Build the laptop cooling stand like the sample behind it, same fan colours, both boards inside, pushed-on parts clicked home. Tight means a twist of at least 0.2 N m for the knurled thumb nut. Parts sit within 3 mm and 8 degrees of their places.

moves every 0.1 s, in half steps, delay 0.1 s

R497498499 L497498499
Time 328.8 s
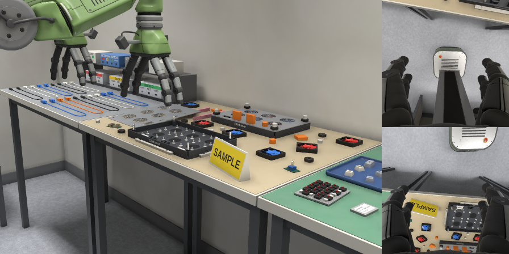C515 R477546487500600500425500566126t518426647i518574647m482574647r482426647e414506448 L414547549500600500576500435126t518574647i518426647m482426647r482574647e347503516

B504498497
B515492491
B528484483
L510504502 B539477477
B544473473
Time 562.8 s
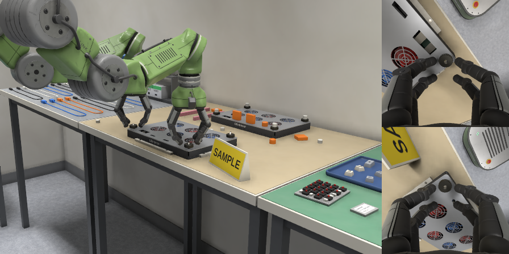C515 R497584526498600506406500465032t519476647i518524646m482523646r482477647e452533462 L453586576500600503402500478031t518524646i518477646m482476647r482523646e391539531

R487510490500396500500 L485504491500398500500
R491508489500416500500 L488506492500416500500
R495504493500450500500 L493504494500450500500
hold
hold
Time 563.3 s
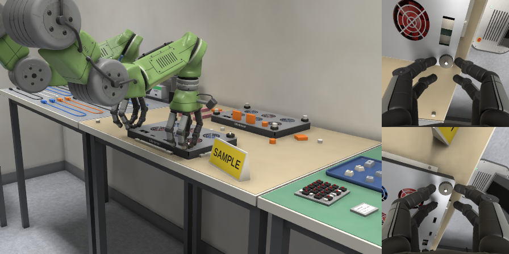C515 R495586525494600503453500412032t519476647i518524646m482523646r482474647e453535462 L450587574498600502441500419031t518524646i518477646m482476647r482523646e390541530

L497498499500500500500
Rt499503500i500498500m500497500r500504499 Lt500498500i500502500m500503500r500498500
R494498496t499505500i500496500m500495500r500506499 L497498497t500495500i500504500m500505500r500496500
R491496495t500505500r500506500 L497496497i500504500m500505500r500496500
Rt500505500i500496500m500495500 Lt500495500i500504500m500505500r500496500
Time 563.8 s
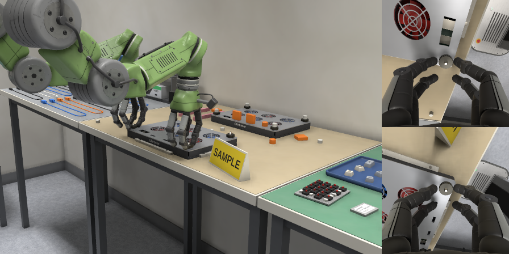C515 R495586524494600503453500412025t518480647i518521646m482519647r482474647e452535462 L450587574497600501441500419024t518520646i518479646m482480647r482520646e390541530

R494498496t500501500i500496500m500496500 Lt500495500i500505500m500505500r500496500
Ri500496500r500508499 Lt500499500i500501500m500501500r500498500
Rt500500499i500501500r500505498 Lt500495498i500508497m500507497r500494498
Rt500508498i500494498m500494498r500512497 Lt500489495i500515494m500513494r500487495
Rt500513496i500486495m500487495r500519494 Lt500486494i500520491m500518492r500483492
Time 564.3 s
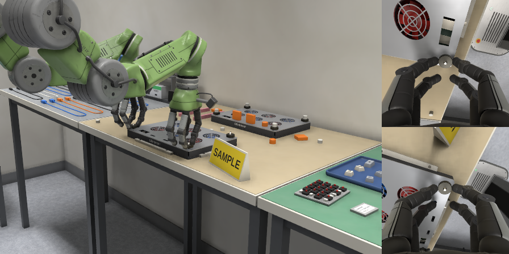C515 R495585524494600503453500412023t518480647i518519647m482514646r482474648e452535461 L450587574497600501441500419021t519518647i518481646m482489644r482512644e390541530

Rt500516494i500480492m500482492r500525491 Lm500513494r500487494
R497500497500506500500i500479492 L499498498499506498500t500486495i500521492m500508497r500492497
R498500501500534500500m500493497 L503496501500534500500
R501500502500566500500i500479492m500499500 L506496504500566500500
R506500504500592500500r500517493 L509498507500592500500
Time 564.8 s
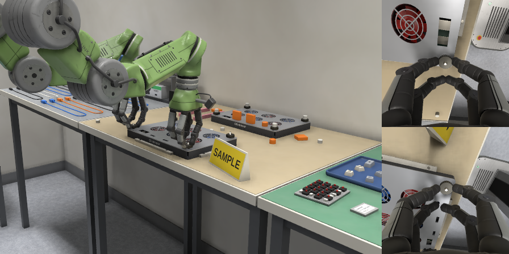C515 R495586525495600505433500425020t518483646i518519646m482499640r482488644e452534461 L451586575498600502423500436019t519517646i518482646m482495642r482507642e390540530

R511500506500610500500 L513498505500608500500t500487495i500518494m500506498r500494498
R513500505500618500500e502496504 L514498503500616500500t500486494i500520492m500508496r500492496
R514500503498620501500e502498504 L515498500500618500500
R515500500498618501500 L515498495500618500500m500508496e508496503
R515500495496618502500 L517498493500618500500
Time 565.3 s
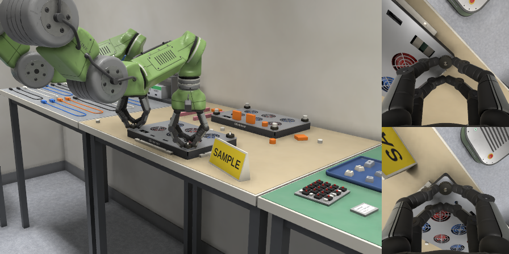C515 R499586526501600506402500519020t518483646i518518646m482502641r482490643e452533462 L455587576500600502405499532019t519517647i518482646m482495642r482507643e392538531

R515500494496618502500 L515498489500618500500
R513500490496618502500 L512498486500618500500
R510500487498618501500 L508498483500618500500
R509500485500618500500 L507498482500616500500
R505500482500618500500 L503498481500616500500
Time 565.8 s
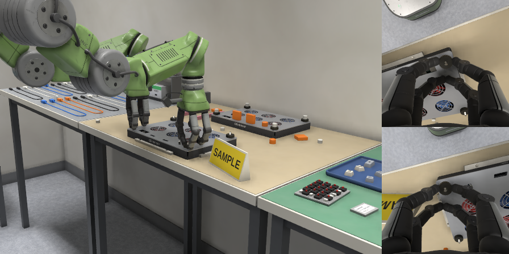C515 R502586523503600501469500595020t518483646i518518646m482502641r482490643e453529462 L458587572502600501483500599019t519518647i518483646m482495642r482507643e392537530

R501498482500618500500 L498498479500618500500
R497500482500618500500 L496498480500618500500
R495500483500616500500 L492498482500616500500
R491498484500618500500 L488498483500616500500
R487498486502618499500 L486498487500618500500
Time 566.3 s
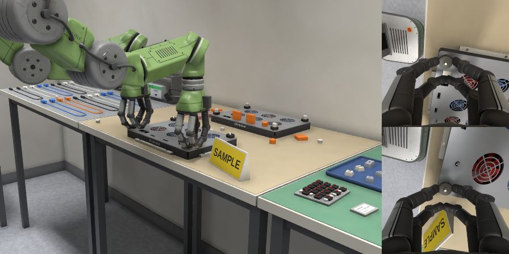C515 R501586519502600498569500573020t518483646i518518646m482502641r482490643e452525460 L456587568502600498578500563019t519518647i518482646m482495642r482507643e390535529

R486500488502618499500 L484498489501618502500
R483500492500618500500 L482498493501618502500
R482500495500618500500 L481498497500616500500
R482500499500616500500e497492499 L483498501500616500500t499485494i501519492
R481498502500616500500 L484498503500618500500
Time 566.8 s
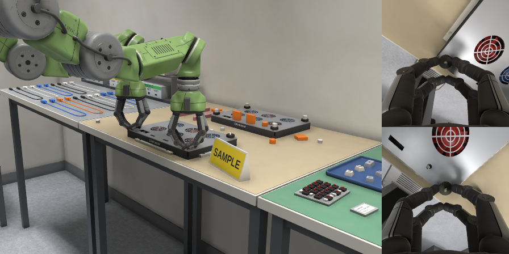C515 R497586518500600498597500475020t518483646i518518646m482502641r482490643e450521458 L452587568499600497592500462019t519518646i518482646m482495642r482507643e388531527

R483500505500616500500 L485498506501616502500
R485500506500604500500 L486498508501604502500i501520492
R490498507500586500500 L488498507500586500500
R493500503500550500500 L493498505500550500500
R495500498500518500500
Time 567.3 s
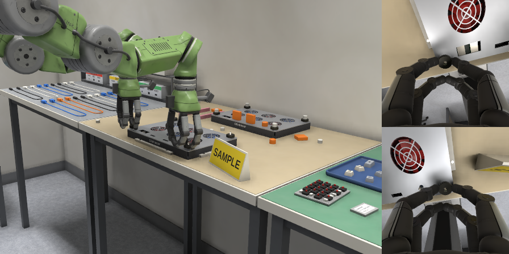C515 R495586520498600499548500412020t518483646i518518646m482502641r482490643e450518459 L450587570497600499535500406019t519517646i518482646m482495642r482507643e387528527

Li501520492
Lt500490496i501514495m500502499r500498499
R497498499500500500500 Lt500489495i501516494m500504498r500496498
Li501516494
Li501516494
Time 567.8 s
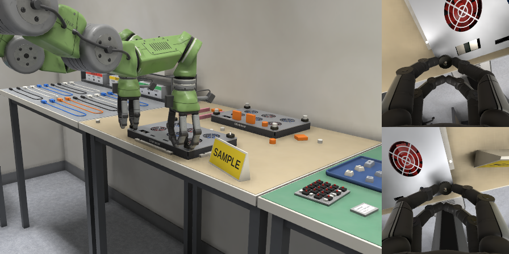C515 R495586520498600499546500411020t518483646i518518646m482502641r482490643e450518459 L450587570497600499535500406020t519517646i518482646m482495642r482507643e387528527

Li501516494
R497498499500500500500 Li501516494
Li501516494
Li501516494
Li502516494
Rt500512495i500481492m500496498 Lt499489496i501515494
Rt500506498i500491497m500499499r500503499 Lt500495498i501508498m500502499r500498499
Rt500499500i500500501m500501500r500499500 Lt501500500i500500501m500499500r500501500
Ri500501500m500502500r500498500 Lt500501500i500499500m500498500r500502500
Rt500499500i500501500m500502500r500497500 Lt500501500i500499500
Rt500498500i500501499m500503500 Lt500502500i500498499m500498500r500502500
Rt500497499i500503499m500504500r500497500 Lt500503499i500497499m500497500r500503500
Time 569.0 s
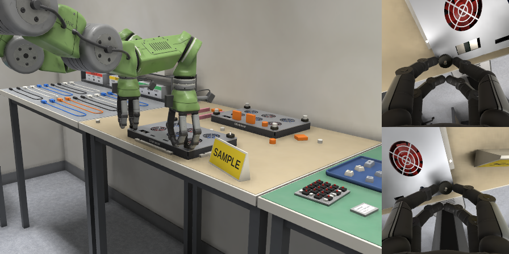C515 R495586520498600499546500411024t518481647i518521647m482504641r482487643e450518459 L449587570497600499535500406024t519520647i518479647m482493642r482509643e387528527

Rt500496500i500505500m500513504r500494502 Lt500505499i500496499m500489502r500509502
Ri500504500m500515504r500493502 Lt499503500i500498500m500487503r500511503
Ri500501500m500513504r500493502 Lm500489503r500510503
Ri500499500m500508502r500495502 Lm500493503
R500496496500478500500m500505501 L498496496500482500500r500504501
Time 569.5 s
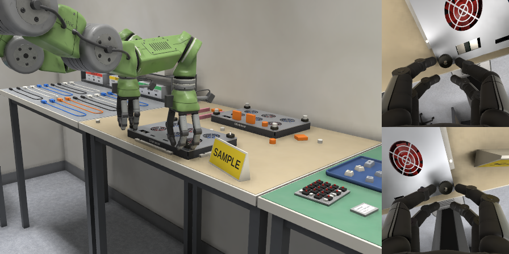C515 R495586520498600499546500411032t518477647i518525646m482519645r482479645e450518459 L449587570497600499535500406032t518524646i518476646m482480645r482521646e387528527

R500492489500446500500m500503501r500498501 L501492493500450500500m500498501
R503490486500418500500 L504492489502418499500m500499500
R510488487500396500500 L508496488502398499500m500499500
R513490490500386500500 L512498488499388498500
R517494493500382500500 L516500491499382498500
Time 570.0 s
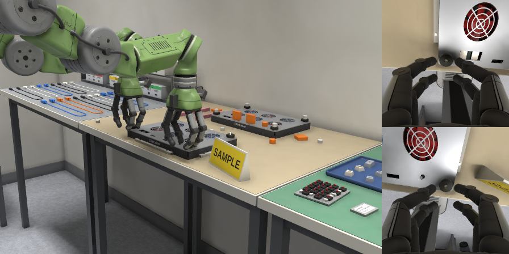C515 R496584518499600498585500448031t518477647i518524646m482523646r482477646e450519458 L450586568498600499577501436032t518524646i518476646m482477647r482523646e387529527

R516498497500384500500 L515500495500382500500
R516498502500384500500e508522508 L517500499500382500500e508506503
R516498506500382500500 L516498502499382498500
R514498507500382500500 L513498505499382498500
R511496510500382500500 L511498510500382500500
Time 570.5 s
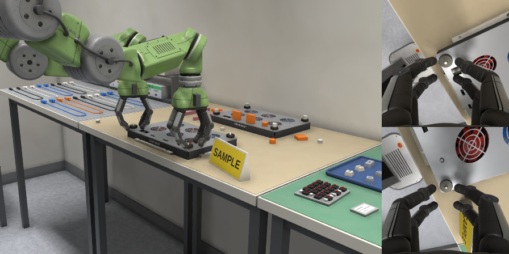C515 R501583518501600498581500559031t518477647i518524646m482523646r482477646e452524460 L455586568501600498588500547032t518524646i518476646m482477647r482523646e390533529

R508498514500382500500 L509500511500382500500
R505498515500382500500 L508500514500382500500
R500500515499384498500 L505500515499384498500
R496500515499384498500 L501498517499384498500
R494498516500382500500 L496498515500382500500
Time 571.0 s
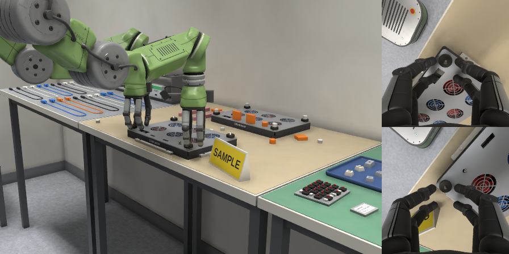C515 R503584522503600500488500599031t518477647i518524646m482523646r482477646e453527462 L458586572503600500502500600032t518524646i518476646m482477647r482523646e392536530

R490498513502382499500 L491500515500382500500
R488498512504384498500 L488500514500382500500
R484498509503384497500 L485498511500382500500
R483498505504382498500 L486498508500384500500
R481500502504382498500 L485500505500384500500
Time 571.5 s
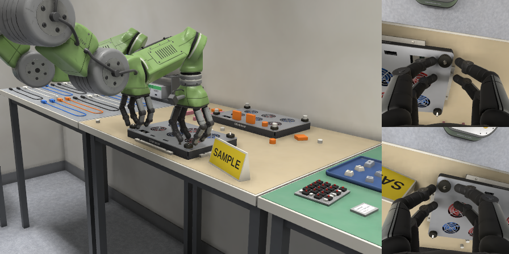C515 R500583526502600504407500537031t518477647i518524646m482523646r482477646e452531462 L455586575501600502413500549032t518524646i518476646m482477647r482523646e392538531

R482502499504382500500e498520496 L481500502500382500500e498502501
R483506496503382501500 L481498497500382500500
R485506491500384500500 L482498495502384499500
R486508488500392500500 L483502492502392499500
R489508490500406500500 L487506490500406500500
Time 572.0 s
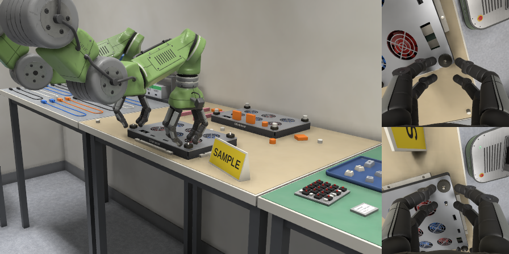C515 R495584525496600505423500437031t518477647i518524646m482523646r482477646e452534461 L451586575499600503415500448032t518524646i518476646m482477647r482523646e390540530

R492506492500436500500 L492506492500436500500
R497502497500470500500 L496502495500470500500
hold
Rr500504499 L497500499
Rt500501500r500502499 Lm500501500
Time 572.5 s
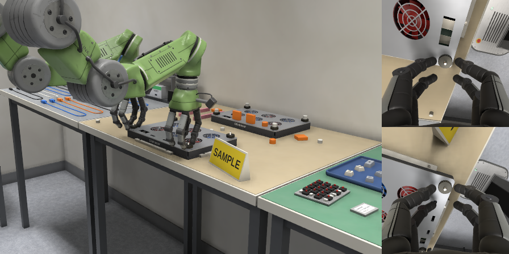C515 R495585524494600503452500412031t518477647i518524646m482523646r482474647e452535461 L450587574498600502441500420031t518524646i518477646m482477647r482523646e390541530

Rt500505500i500496500m500495500r500501499 L497498499t500495500i500504500m500505500r500496500
R497500497r500501500 L499496498
R499500498t500505500i500496500m500495500r500501500 Lt500495500i500504500m500505500r500496500
Rt500500499i500496500m500495500r500501500 Lt500495500i500504500m500505500r500496500
Rt500500499i500496500r500499500 Lt501500500i500499500r500496500
Rt500504499i500497499m500497499r500504499 Lt500498499i500504499m500504499r500497499
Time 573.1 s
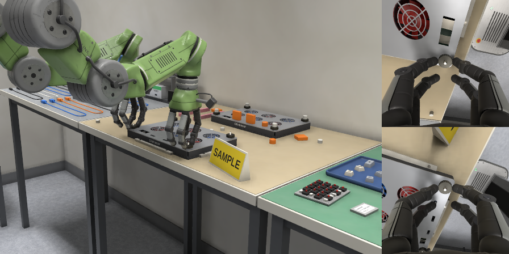C515 R495586524494600503452500412024t518480647i518520647m482517647r482473647e452535461 L450587574498600502440500420023t518519647i518480647m482483647r482518646e390541530

Rt500510497i500490496m500491496r500512497 Lt500492497i500512496m500510496r500491497
Rt500515495i500484493m500484493r500520494 Lt500487495i500519492m500516492r500485493
Rt500515495i500481493m500485493r500522493 Lt500486495i500520492m500516493r500485494
Rt500513495i500481492m500491496 Lt500485494i500520492r500489495
R497500497500520500500t500511496i500480492r500520493 L500496500500520500500r500492497
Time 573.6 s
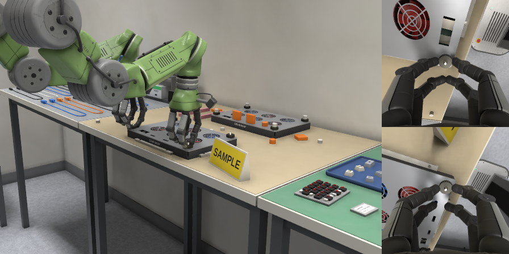C515 R495586525494600503452500413019t518484646i518519646m482501640r482476646e452535462 L450587574497600502440500420020t518518646i518482646m482496642r482507642e390541530

R500500500500552500500 L504496505500554500500
R505500502500584500500m500500501r500517494 L509496507500584500500
R509500505500604500500t500513495i500480492r500508497 L511498506500604500500
R512502503500614500500i500482493m500499500r500505498 L515498504500614500500
R514502503500618500500 L516498502500618500500
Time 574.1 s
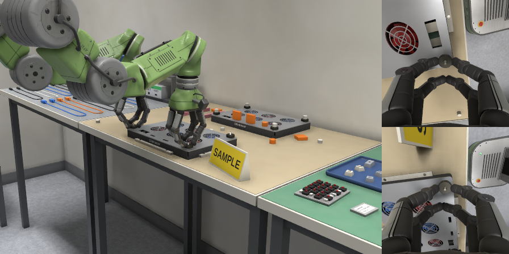C515 R497585526498600506409500459018t518483646i518517645m482502641r482489642e452533461 L452587576499600502404499472020t518517646i518481646m482496642r482507643e391539531

R514502498498620501500t500509497i500491498m500504502r500499501 L516496497500618500500
R515504494496620502500t500505498i500497499m500509503r500493502e505492507 L516498491500616500500
R514504492496620502500e506496508 L515498489500616500500
R512504488496620502500 L512496486500618500500e504496500
R509504485497618503500m500502501 L508498483500618500500
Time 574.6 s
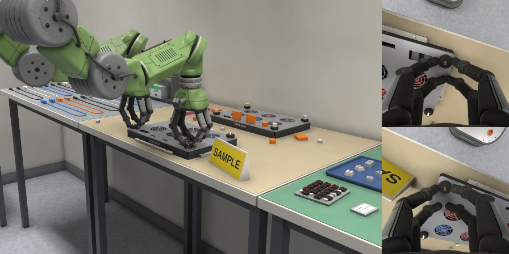C515 R501585526502600503420500560019t518482647i518516645m482509643r482483644e453531463 L457587575501600502429500571020t518517646i518482646m482496642r482507643e392537531

R507504482499618503500i500496500 L505498482500618500500
R505502481500620500500 L503496481500618500500
R500502480499620498500 L500496480500616500500
R496502480500620500500 L496498480500616500500
R492502482500618500500 L492498482500618500500
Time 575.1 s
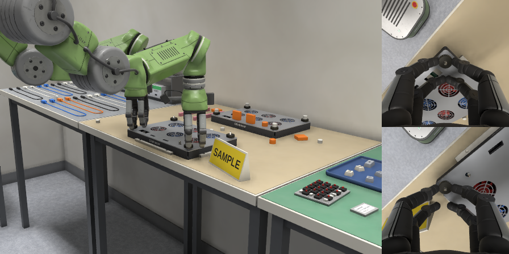C515 R503585521503600500514500599019t518482646i518517645m482510644r482482644e453528461 L458587570503600500528500596020t519517646i518482646m482496642r482507643e391535529

R490504482500618500500 L488498483501618502500
R487504484500620500500 L486498487501616502500
R484502487500620500500 L483498490501616502500
R483502490498618501500 L481496495500616500500
R482504495498620501500 L480498498500618500500
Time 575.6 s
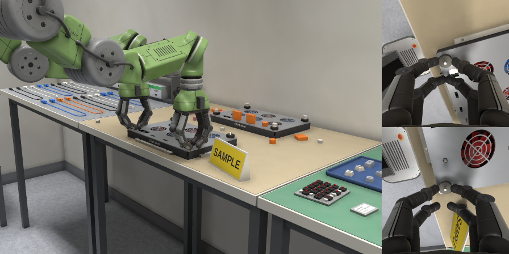C515 R500585518501600498594500535019t518483646i518517646m482510644r482482644e451523459 L455587567501600498598500522020t519517646i518482646m482496642r482507643e389533528

R480504498498620501500e495492498 L481498502500618500500
R480504500498618501500 L481496506501618502500
R482504503500618500500 L484498509501616502500i501519492
R485504506500610500500 L488498512502608499500i501519492
R488504507498596501500 L490496511502594499500i501519492
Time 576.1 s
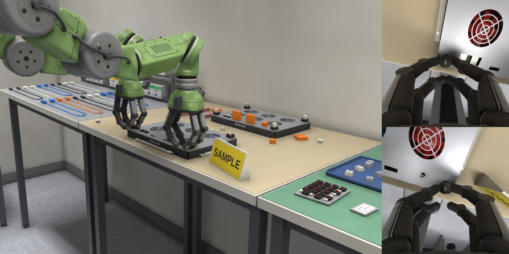C515 R496585519499600499576500436019t518483646i518517646m482510644r482482644e450520458 L450587569498600498567500426020t519517646i518482646m482496642r482507643e387529527

R491504504498566501500 L492496508500566500500i501519493
R494504501498532501500 L497498503500530500500i501519493
Li501519493
Li501519492
R499498498500500500500 Li502519492
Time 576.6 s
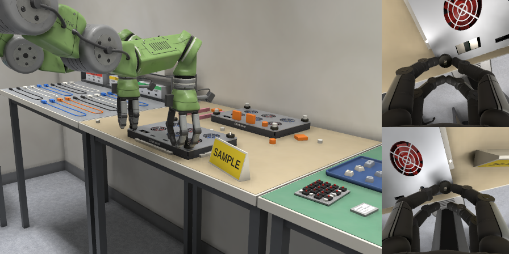C515 R495585520498600499546500411018t518483646i518517646m482510644r482482644e450518459 L449587570498600499534500406019t519517646i518482646m482496642r482507643e387528527

Li502519492
Rt500506499i499494499m500498500r500502500 Li502519492
Ri499494498 Li502519492
Ri499493498 Li502519492
R499500498i499493498 Li502519492
Rt500506498i500492498m500498500r500502500 Li502519492
Rt500507498i500492498m500496499r500504500 Li502519492
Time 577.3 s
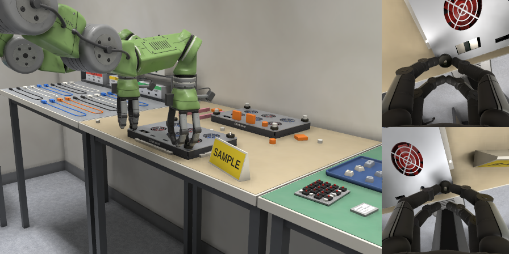C515 R495585520498600499546500411013t518486646i518515645m482508644r482484644e450518459 L449587570498600499534500406019t519517646i518482646m482496642r482507643e387528527

Rt500507498i500491497m500495498r500505499
Rm500497499r500503499 Lt500490497i500513496m500504498r500495498
R497502499t500500499i500496498m500504501r500498500 Lt500498499i500503499m500500499r500500499
Rt500492501i500504500m500514503r500492502 Lt500501500i500499500m500498500r500502500
Rt500488502i500509501m500518504r500489503 Lt500501500i500499500m500498500r500503500
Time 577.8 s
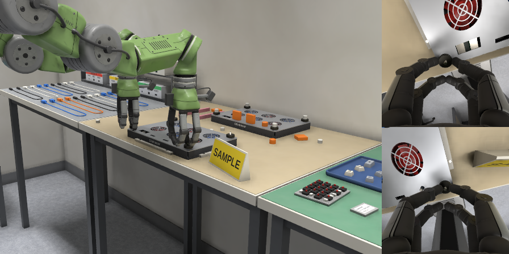C515 R495585520498600499546500411010t518488645i518514645m482506643r482487644e450518459 L449587570498600499534500406021t519518647i518481647m482495642r482508643e387528527

Rt500487502i500510501 Lt500501499i500498499m500497500r500503500
Rt500489501i500507501m500508501 Lt500502499i500498499m500497500r500503500
Rt500497500 Lt500505500i500495500m500491502r500508502
Rt500501500r500499500 Li500497501m500488503r500510503
Lt500502501i500499501m500488504r500509503
